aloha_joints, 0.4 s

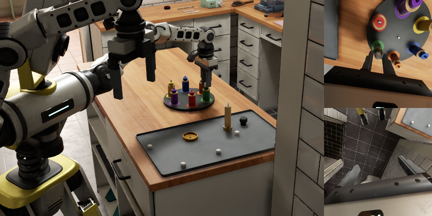R joints 152 -6 -131 51 -18 105 -137, 404 5 432, 0 0 -100, 0 100 0, 110. L joints 25 107 -72 41 136 -75 -6, 113 782 94, 0 1 -100, -90 45 0, 27. Torso joints 390. Base. Camera 1071 -747 848, -56 71 -43, 80 60 -5
[0.435, 1.876, -1.255, 0.720, 2.379, -1.312, -0.101, 0.24, 2.658, -0.105, -2.282, 0.897, -0.306, 1.831, -2.398, 1.00, 0.390, 0.000, 0.000, 0.000]

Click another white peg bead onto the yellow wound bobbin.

[0.429, 1.907, -1.224, 0.741, 2.366, -1.336, -0.088, 0.24, 2.660, -0.102, -2.282, 0.902, -0.306, 1.829, -2.398, 1.00, 0.390, 0.000, 0.000, 0.000]
